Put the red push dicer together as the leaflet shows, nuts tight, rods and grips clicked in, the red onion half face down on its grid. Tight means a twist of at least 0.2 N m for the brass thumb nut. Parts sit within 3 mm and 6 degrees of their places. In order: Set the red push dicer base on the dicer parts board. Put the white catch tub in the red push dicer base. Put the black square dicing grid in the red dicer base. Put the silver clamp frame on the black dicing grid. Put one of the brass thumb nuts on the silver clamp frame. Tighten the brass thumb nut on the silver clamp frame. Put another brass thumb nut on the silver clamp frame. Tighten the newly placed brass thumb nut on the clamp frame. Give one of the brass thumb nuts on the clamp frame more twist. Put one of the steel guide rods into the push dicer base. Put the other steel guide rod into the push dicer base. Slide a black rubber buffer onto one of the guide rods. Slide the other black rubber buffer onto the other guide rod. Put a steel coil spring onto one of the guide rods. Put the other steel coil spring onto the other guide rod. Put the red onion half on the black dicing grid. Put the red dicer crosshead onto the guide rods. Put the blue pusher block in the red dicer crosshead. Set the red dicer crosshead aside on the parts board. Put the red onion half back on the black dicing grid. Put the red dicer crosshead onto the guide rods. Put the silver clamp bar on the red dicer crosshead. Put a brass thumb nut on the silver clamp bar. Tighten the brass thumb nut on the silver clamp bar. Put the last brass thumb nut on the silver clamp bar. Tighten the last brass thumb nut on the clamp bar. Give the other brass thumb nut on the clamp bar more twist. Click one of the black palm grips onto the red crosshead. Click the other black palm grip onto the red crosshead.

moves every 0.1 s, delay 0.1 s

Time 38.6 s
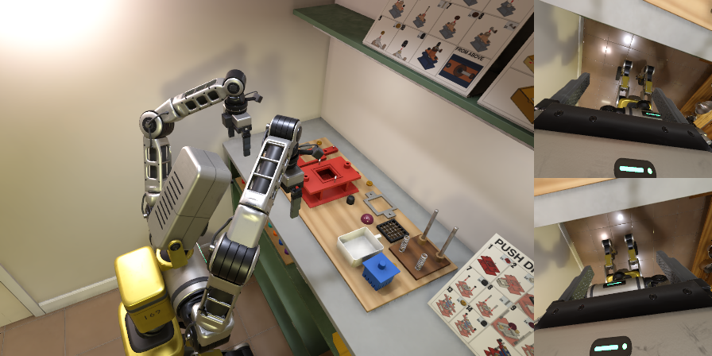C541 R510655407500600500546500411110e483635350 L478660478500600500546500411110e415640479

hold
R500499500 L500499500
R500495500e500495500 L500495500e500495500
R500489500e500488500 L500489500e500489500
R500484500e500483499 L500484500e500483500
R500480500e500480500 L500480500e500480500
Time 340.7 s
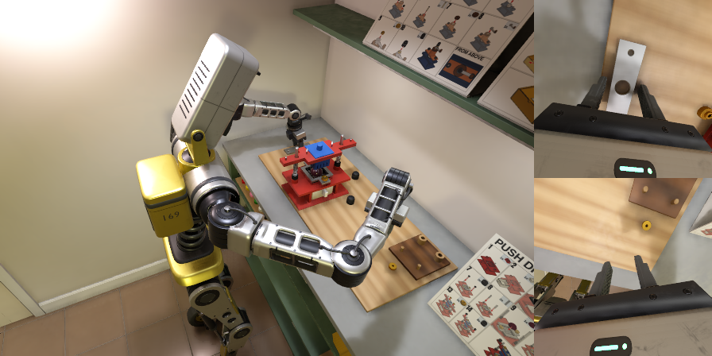C541 R588703419500600500580500440040e545658361 L543742583519598508541500409056e468669554

hold
L500500500501500500460
L500500500500500500460
L500500500500500500461
hold
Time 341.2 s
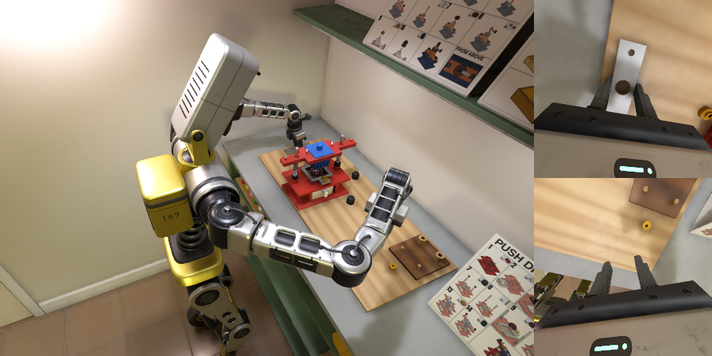C541 R588703419500600500580500440040e545658361 L543742583519598508541500409039e468669554

L500493500
L500480500
L500464500
L500451500e494475508
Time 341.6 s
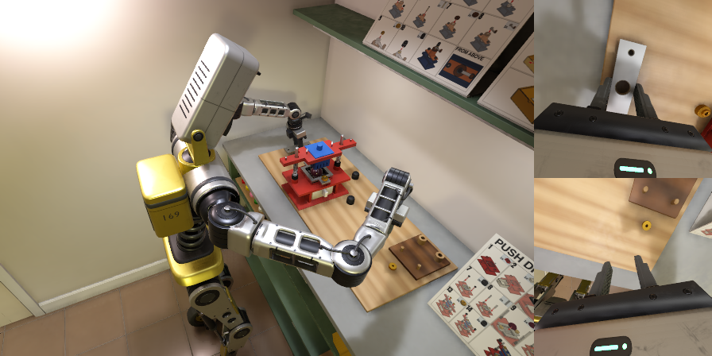C541 R588703419500600500580500440040e545658361 L543737583519598509540500409039e466665556

L501444495
L502441487
L504446474
L506456459
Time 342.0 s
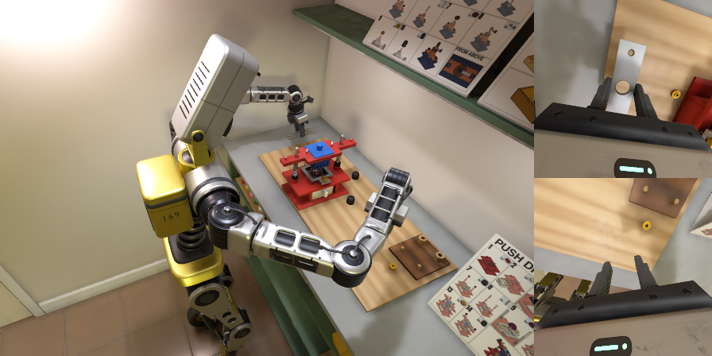C541 R588703419500600500580500440040e545658361 L543713580520598509541500409039e462654558

L507465449500501501500e503481498
L508468445
L509470443
L509471442
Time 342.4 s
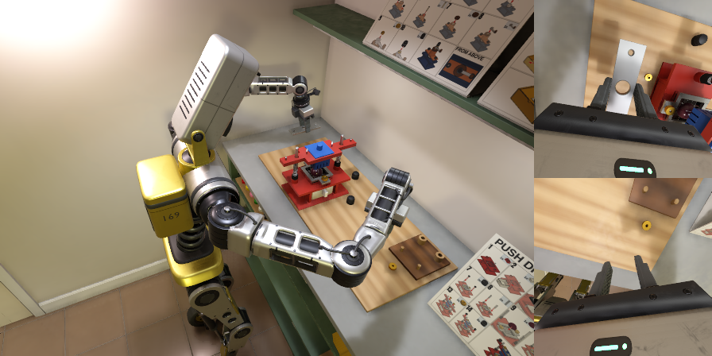C541 R588703419500600500580500440040e545658361 L546697558519598509540501408039e465647556

L509471443
L509470444
L508471444499501500500e521483484
L508472446e522480481
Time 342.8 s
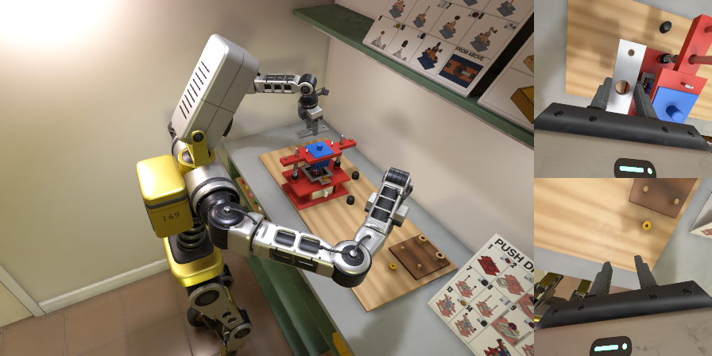C541 R588703419500600500580500440040e545658361 L550685533519598509540501408039e474641550

L507478452
L506489459
L504502471
L502513485
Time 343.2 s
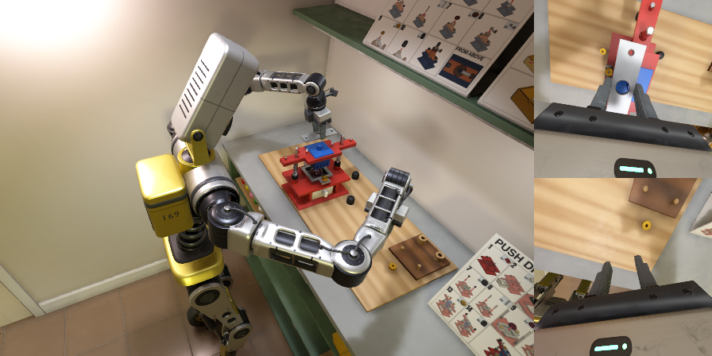C541 R588703419500600500580500440040e545658361 L553677513519598508539500408039e481636543

L501515495
L500508499
L500502500
hold
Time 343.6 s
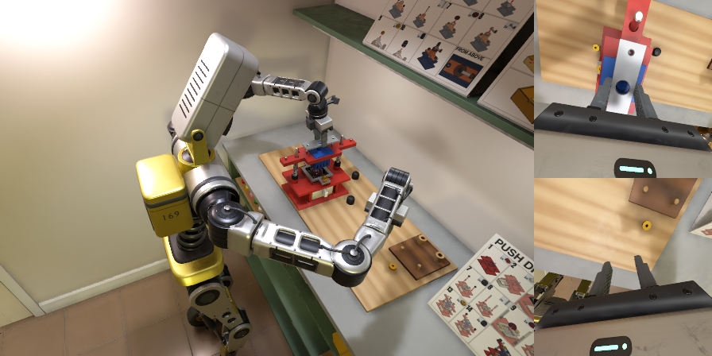C541 R588703419500600500580500440040e545658361 L553682511519598508539500408039e482638543

hold
L500501501
L500503502
L500505502501500499500
L500506501
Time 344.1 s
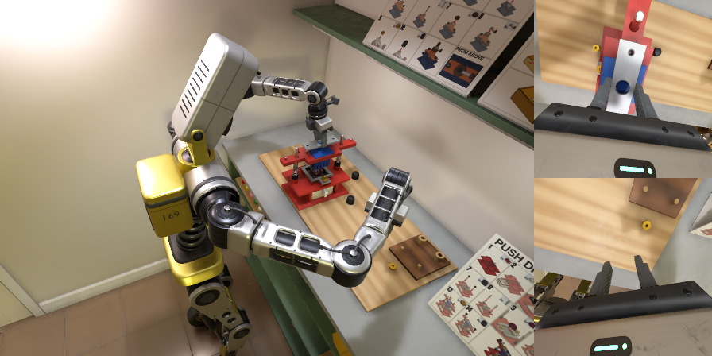C541 R588703419500600500580500440040e545658361 L553683511519598508539500408039e482639544

L500508500
L500508500
L500508500
L500508500
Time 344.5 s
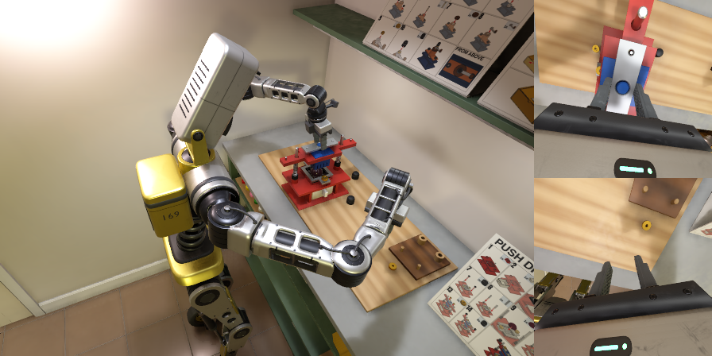C541 R588703419500600500580500440040e545658361 L553686511520598509539500408039e482641544

L500507500
L500504500
L500501500
L500500500
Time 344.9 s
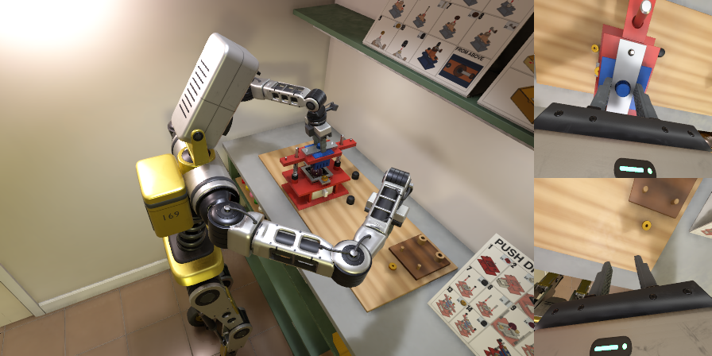C541 R588703419500600500580500440040e545658361 L553689511520598509539500408039e482642544

hold
hold
L500500500500500500514
L500500500500500500513
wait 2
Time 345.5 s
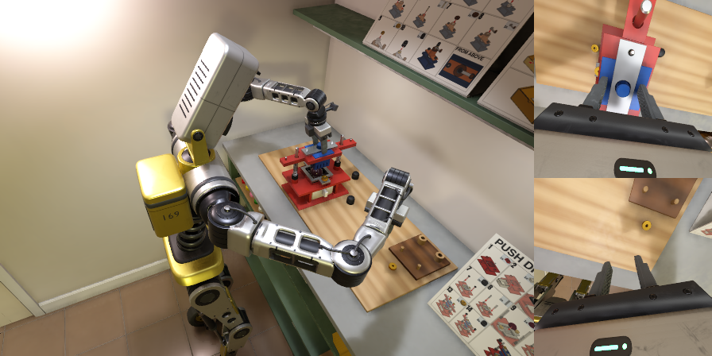C541 R588703419500600500580500440040e545658361 L553689512520598509539500408052e482642544

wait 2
L500487500
L500473500e499485497
L500467502e499482496
L500471507500501500500
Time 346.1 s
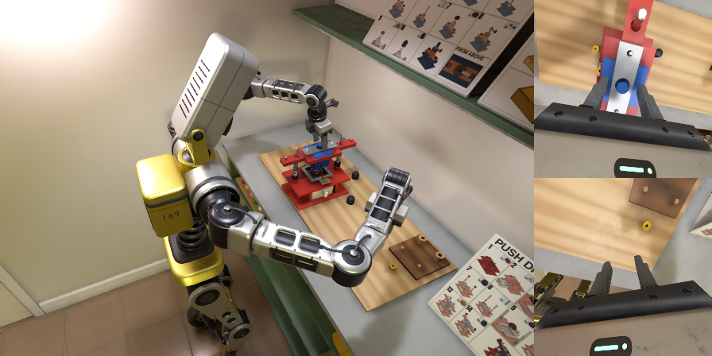C541 R588703419500600500580500440040e545657361 L554681512520598509539500408052e481637543

L501485519501509496500
L502500531503518491500
L503510537503525486500
L504514537502530483500
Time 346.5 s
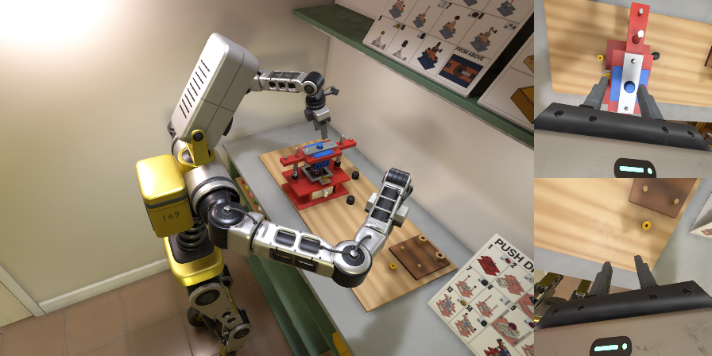C541 R588703419500600500580500440040e545658361 L554677521530595507522500402052e472640551

L503515535500533482500
L503516532498533482500e460525521
L502521527496532483500
L501527522495531484500
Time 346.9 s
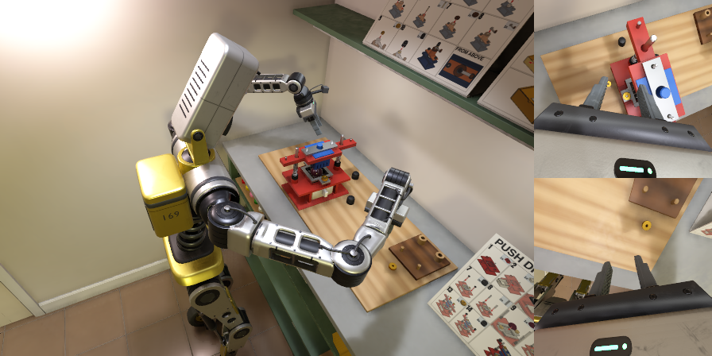C541 R588703419500600500580500440040e545658361 L556684536552584485474499403052e456651560

L501539515494527486500
L501551508495522489500
L500560502497513493500
L500563500e501525496
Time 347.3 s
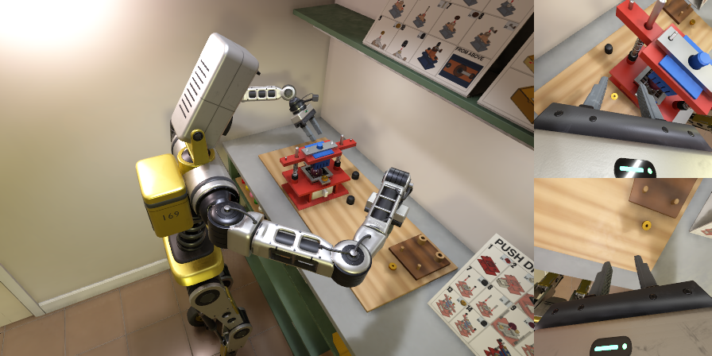C541 R588703419500600500580500440040e545658361 L556702541556571458441499419052e453666560

L500559499
L500552500
L499541500
L499529500
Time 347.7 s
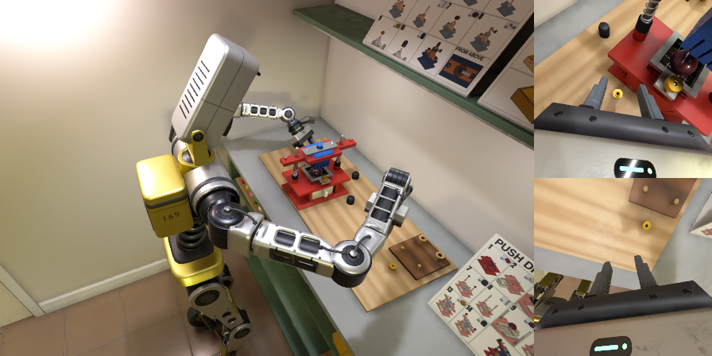C541 R588703419500600500580500440040e545658361 L556727541557570457440500420052e454675558

L500515500
hold
hold
hold
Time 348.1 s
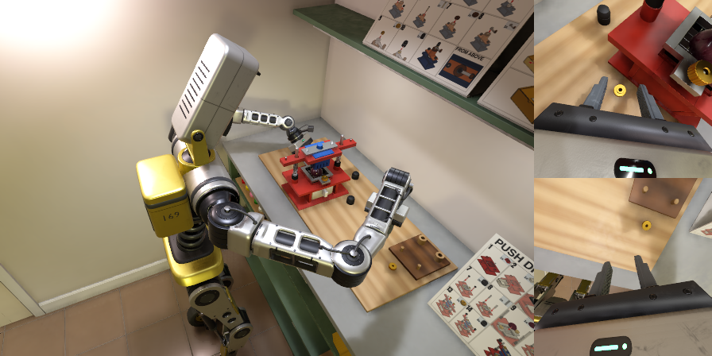C541 R588703419500600500580500440040e545658361 L556732541557570457440500420052e455677557

L501502499500501500488
L503503498
L503506499
L501508500
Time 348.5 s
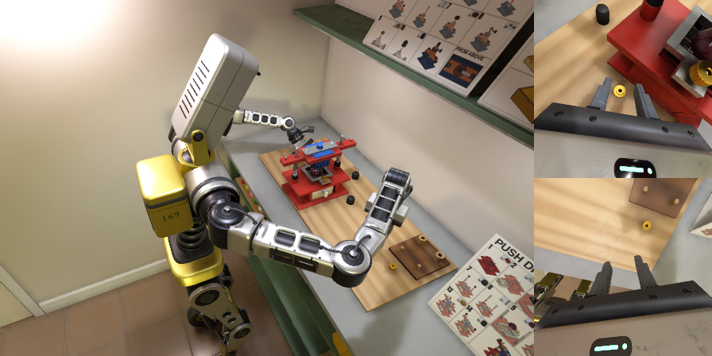C541 R588703419500600500580500440040e545658361 L557734541556571457439500421040e456677556

L500511500
L500512500
L500512500
L500510500
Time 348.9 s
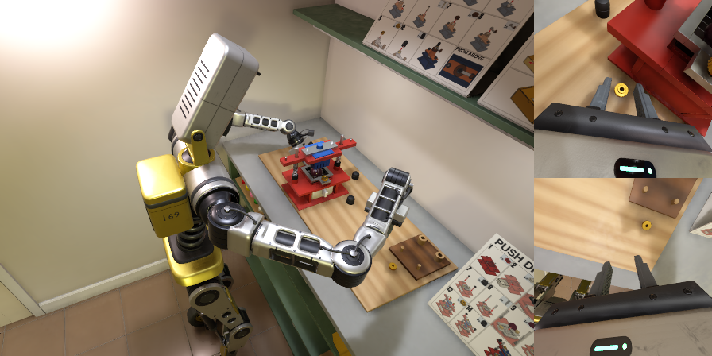C541 R588703419500600500580500440040e545658361 L557739541556570457439500421040e457680555

L500508500
L500506500
hold
hold
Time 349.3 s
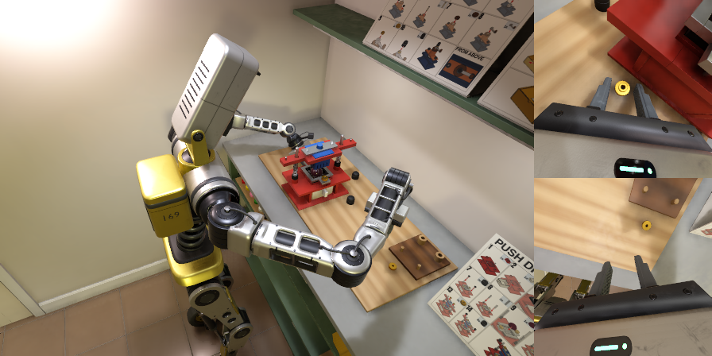C541 R588703419500600500580500440040e545658361 L557741541556570457439500421040e457681554

hold
L500500500500500500460
hold
hold
hold
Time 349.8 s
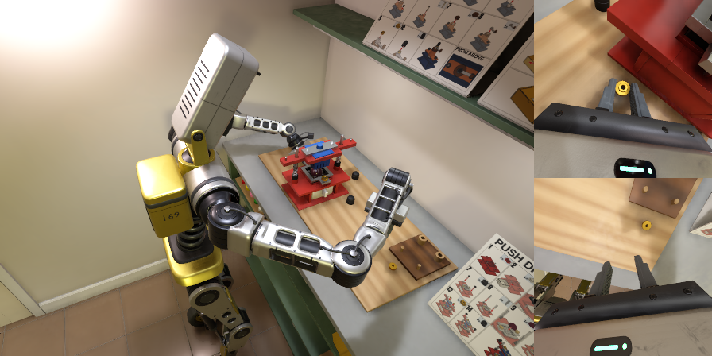C541 R588703419500600500580500440040e545658361 L557741541556570457439500421024e457681555

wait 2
L496492504
L492485508501498501500e490486508
L488488514504488506500
L486496517506477512500
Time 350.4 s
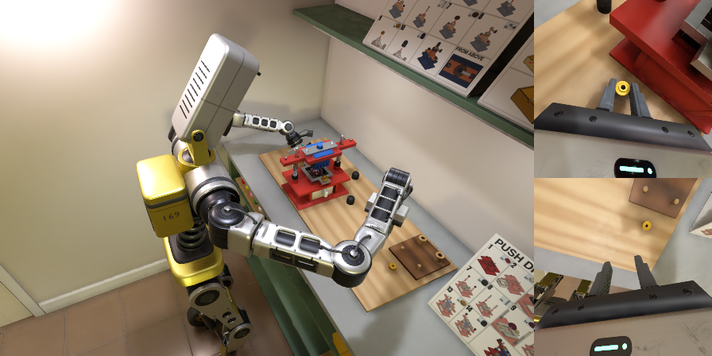C541 R588703419500600500580500440040e545657361 L554737543556572460442500419024e454676558

L485499518506472514500
L486499517505471515500
L486500516504470516500
L486500515502469517500
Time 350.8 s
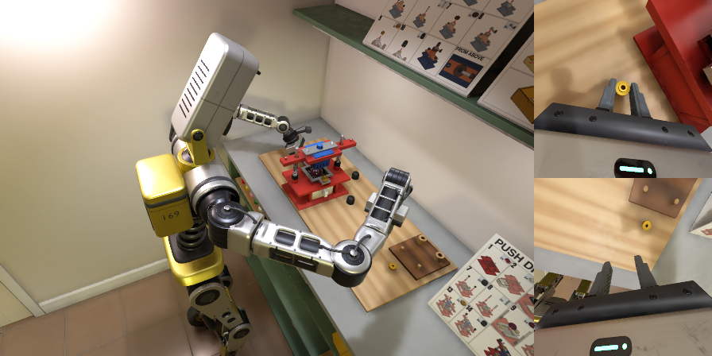C541 R588703419500600500580500440040e545657361 L548737550550586489479499402024e452667560

L486499513500468517500
L486499512499468517500
L486499511496468517500e518492495
L486499509494469516500
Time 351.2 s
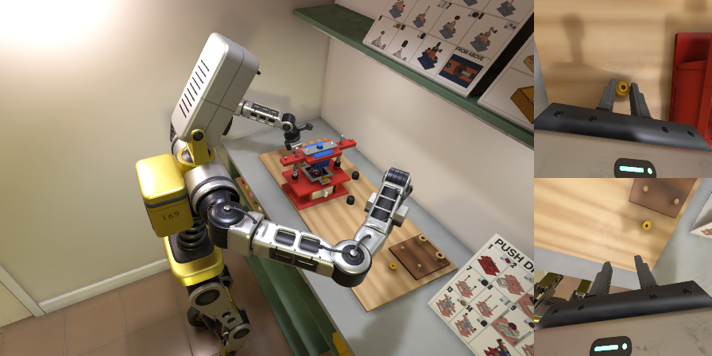C541 R588703419500600500580500440040e545658361 L542737556527596507526500403024e459664559

L486498508493469515500
L487498507491469514500
L487499506489469513500
L488499505487469512500
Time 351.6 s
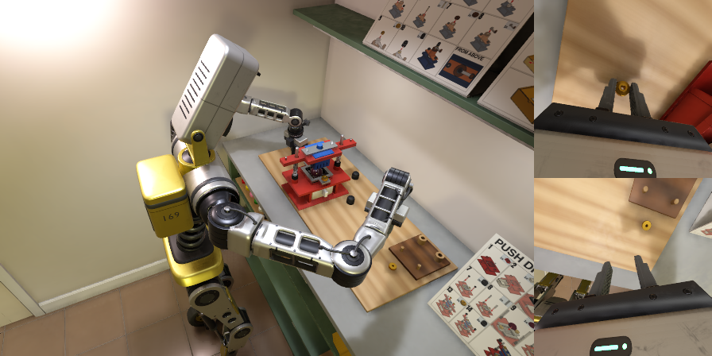C541 R588703419500600500580500440040e545658361 L536736560503600502567500426024e465664556

L489498505486470510500
L489497504486470509500
L490498504485470507500
L491498505484469505500e498504500
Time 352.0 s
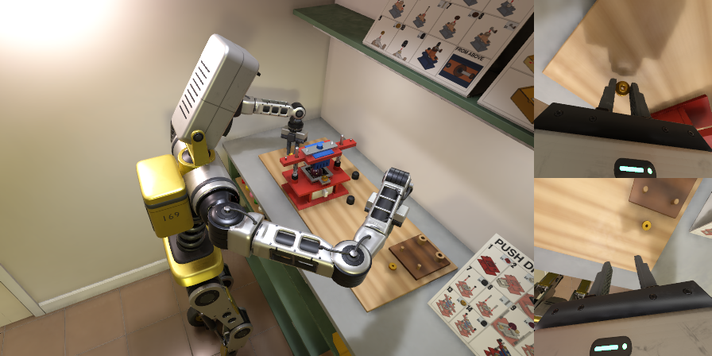C541 R588703419500600500580500440040e545658361 L531735561492597479593500464024e467667554

L492497505484469503500e493503503
L492496506484469501500
L493496507483470498500
L493496508483470496500
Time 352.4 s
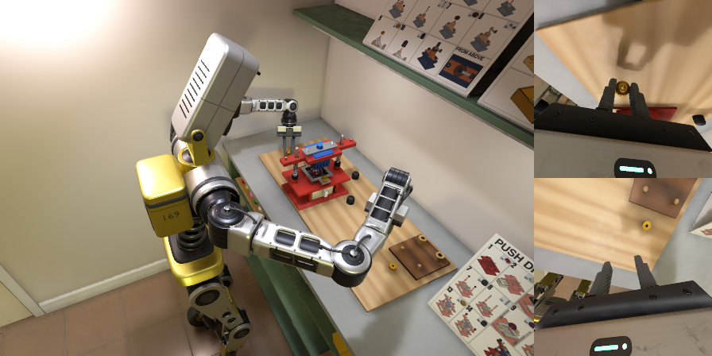C541 R588703419500600500580500440040e545658361 L528734564504589455600500510024e462669557

L492496510484469495500
L492496511485470494500
L491498512488476494500
L490501512492484495500
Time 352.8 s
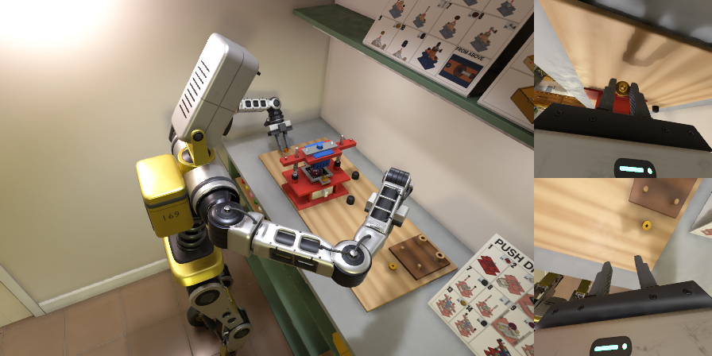C541 R588703419500600500580500440040e545658361 L524732568534575444585500552024e446672561

L493502508496492497500
L498501503499497499500
L500500500
hold
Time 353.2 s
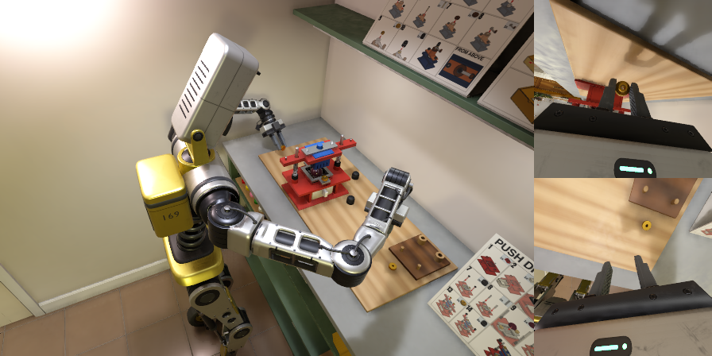C541 R588703419500600500580500440040e545658361 L522733571543571444579500561024e442673561

hold
L500508500
L500518500
L500519499
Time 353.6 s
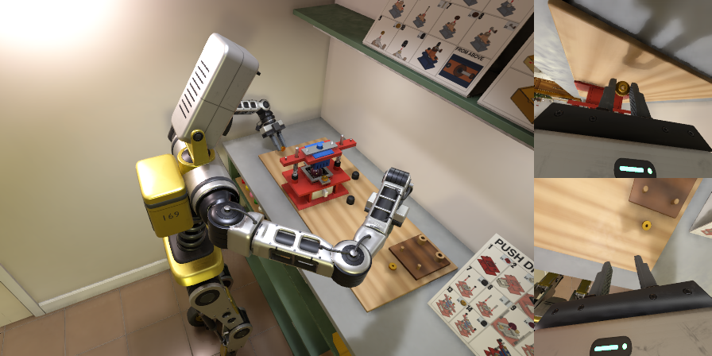C541 R588703419500600500580500440040e545658361 L522736571543571444579500561024e444674560

L500513500
L500508500501500500500
L500506500
L499504500
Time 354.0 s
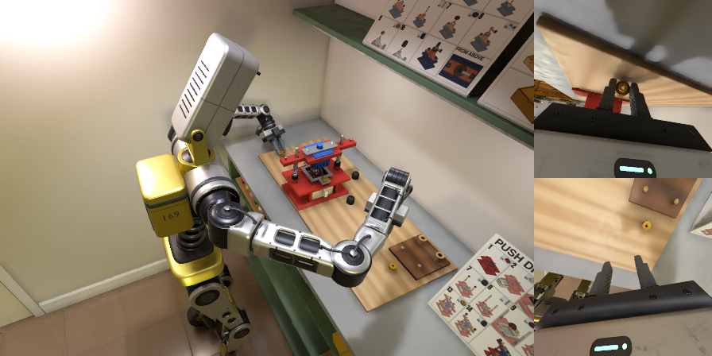C541 R588703419500600500580500440040e545658361 L522741571543571445579500561024e445676560

L499502500
L500501500
hold
hold
L500501500500500500516
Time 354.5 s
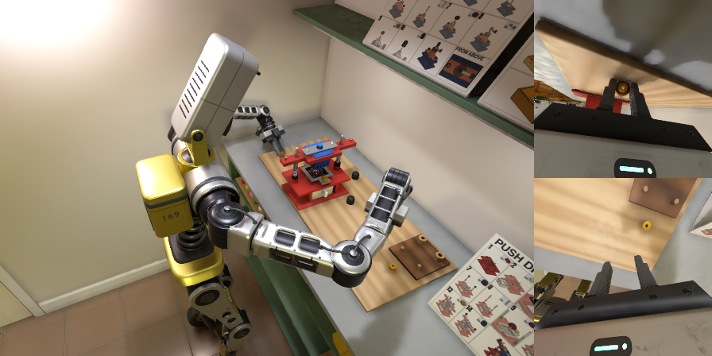C541 R588703419500600500580500440040e545658361 L522741571543571445579500561024e445677560

hold
hold
hold
hold
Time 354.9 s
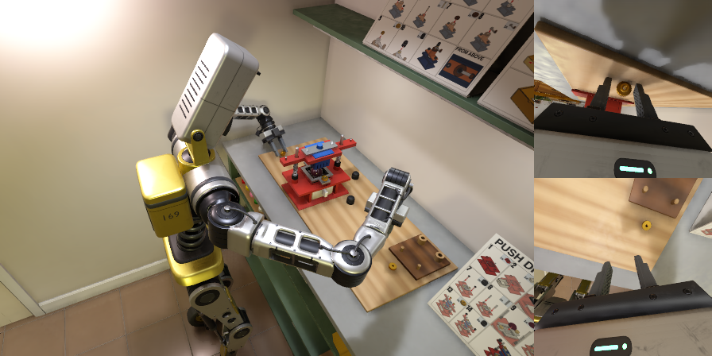C541 R588703419500600500580500440040e545658361 L522741571543571445579500561040e445677559

hold
L500489499e497492504
L501479498500500501500e493486505
L503479497503500502500
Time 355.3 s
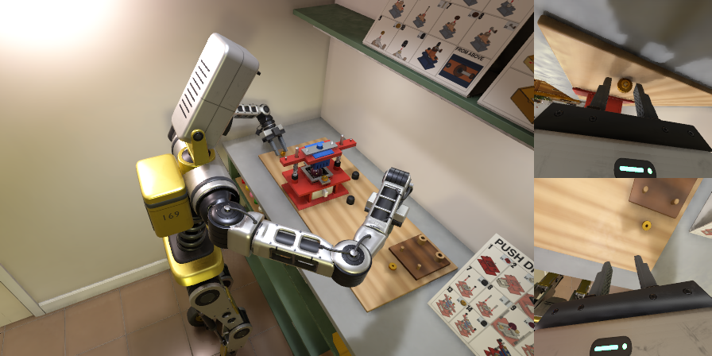C541 R588703419500600500580500440040e545657361 L522737571543571445579500561040e444674561

L505487495507500505500
L504495497515501512500
L501499500523501519500
L499501502527500521500
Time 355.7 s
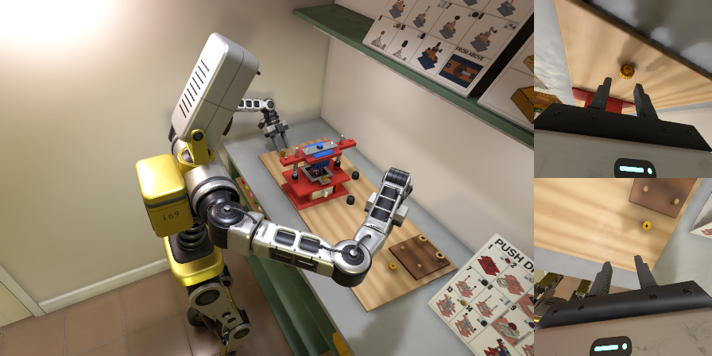C541 R588703419500600500580500440040e545658361 L523734569528588461580501560040e444667562

L498500503528500521500
L497500504528501521500
L498498504529501521500e531486494
L498497504529501521500
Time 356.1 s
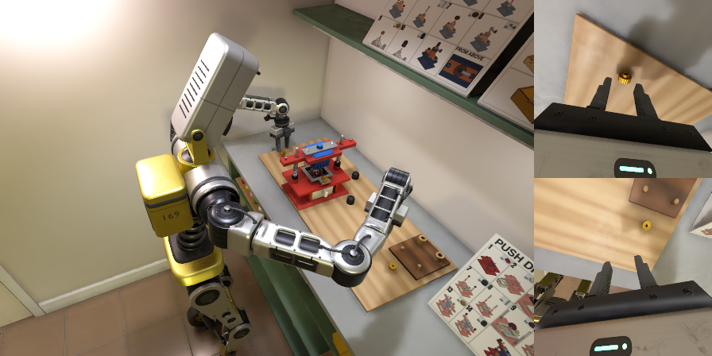C541 R588703419500600500580500440040e545658361 L522734571498600502580500560040e454662561

L498496504528500521500
L498495503528500521500
L499495502527501520500
L502499499519501515500
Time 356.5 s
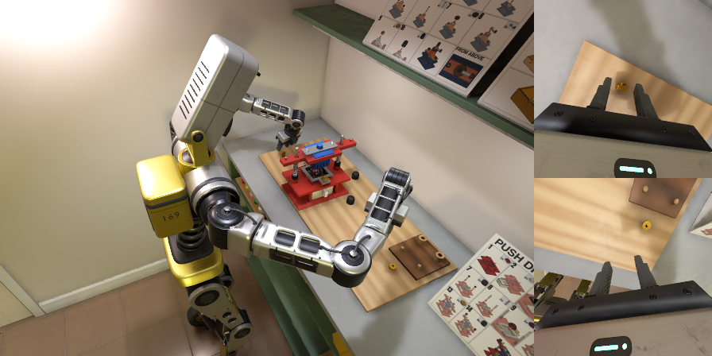C541 R588703419500600500580500440040e545658361 L522732572470586542581500559040e470660554

L503504497511500508500
hold
L500502499501500501500
hold
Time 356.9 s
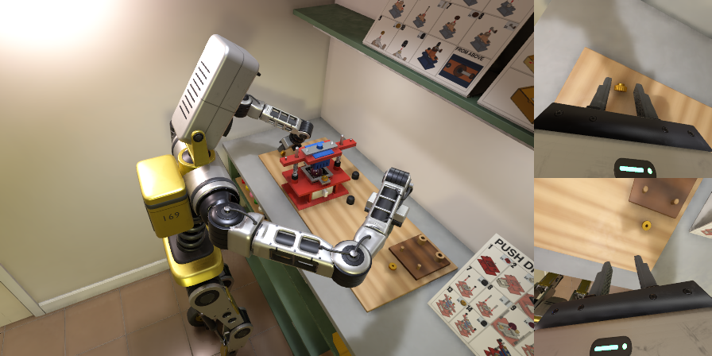C541 R588703419500600500580500440040e545658361 L522733571464579550580500559040e476662550

hold
L501505499500503500500
L501510499500505500500
L501513499
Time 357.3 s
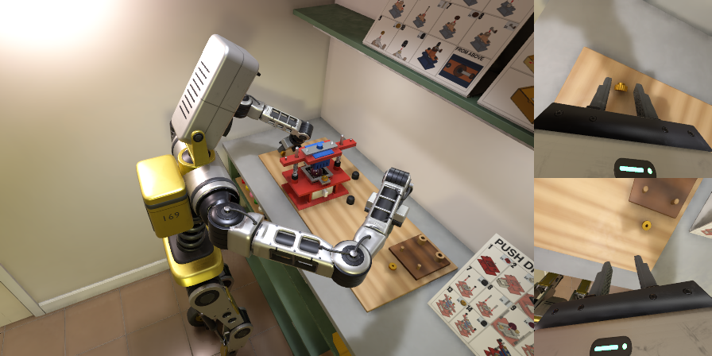C541 R588703419500600500580500440040e545658361 L523735571465578551583500556040e476663550

L500513500
L500512500
L500510500
L500507500
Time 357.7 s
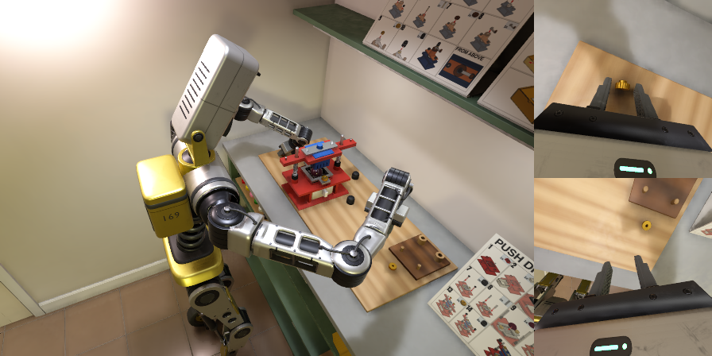C541 R588703419500600500580500440040e545658361 L523740571465579551583500556040e477666549

L500505500
hold
L500501500
hold
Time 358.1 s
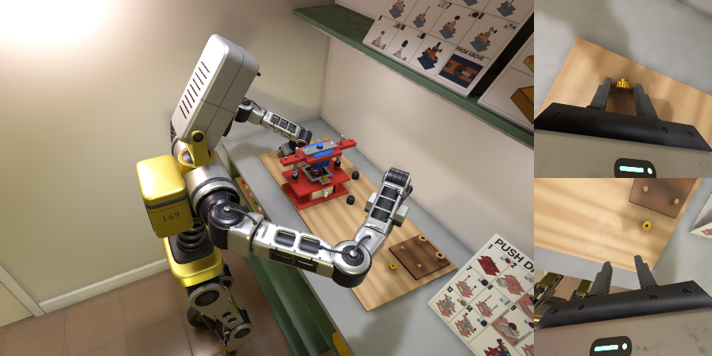C541 R588703419500600500580500440040e545658361 L523741571465579551583500556040e477667548

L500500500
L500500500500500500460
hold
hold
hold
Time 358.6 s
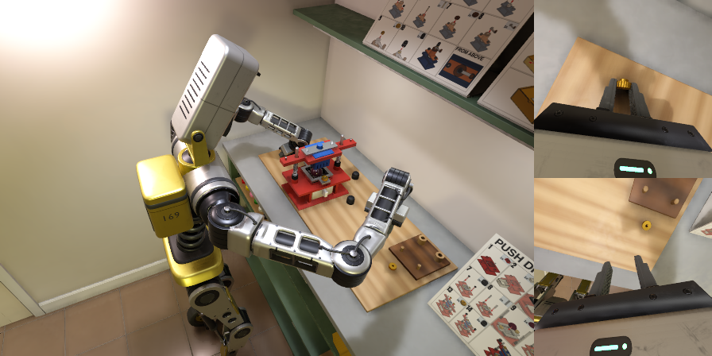C541 R588703419500600500580500440040e545658361 L523741571465579551583500556023e477667548

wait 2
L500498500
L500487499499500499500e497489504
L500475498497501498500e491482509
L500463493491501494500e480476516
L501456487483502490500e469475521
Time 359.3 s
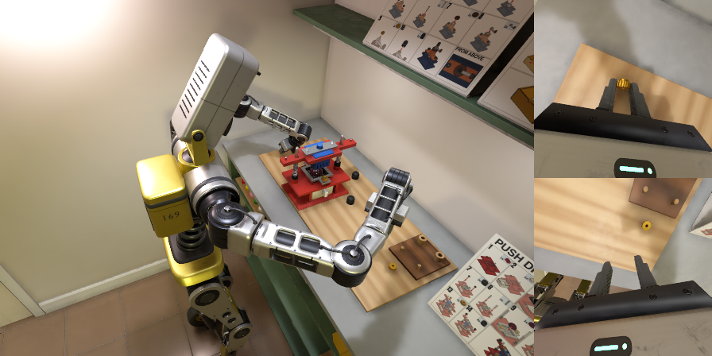C541 R588703419500600500580500440040e545658361 L523732569470583547584500555024e472660552

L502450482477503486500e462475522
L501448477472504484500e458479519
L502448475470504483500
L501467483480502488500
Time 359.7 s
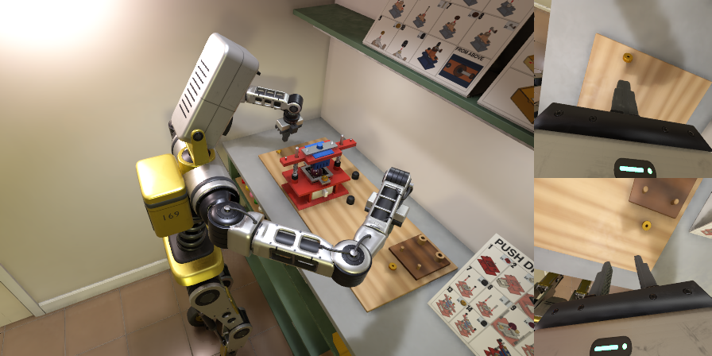C541 R588703419500600500580500440040e545658361 L523710560493599513587500550000e456651561

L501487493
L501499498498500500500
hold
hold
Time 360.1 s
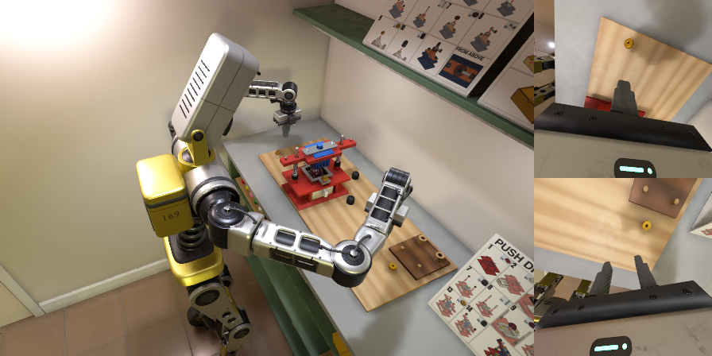C541 R588703419500600500580500440040e545658361 L524706559497600506587500549000e453651561

L500500500
L500500500500500500540
L500500500500500500540
L500500500500500500538
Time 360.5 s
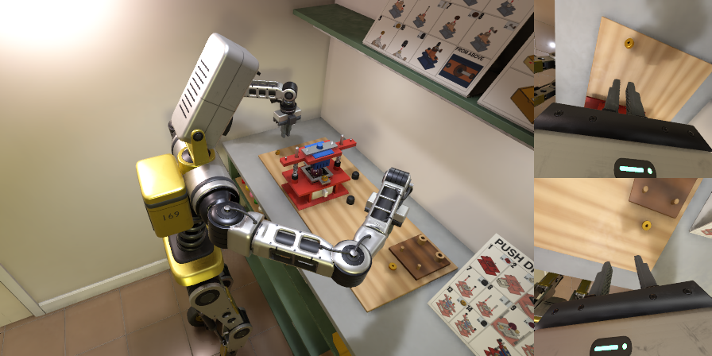C541 R588703419500600500580500440040e545658361 L523706559497600506587500549040e453651561

hold
hold
hold
L497507505501514500490
L495513510502528501500
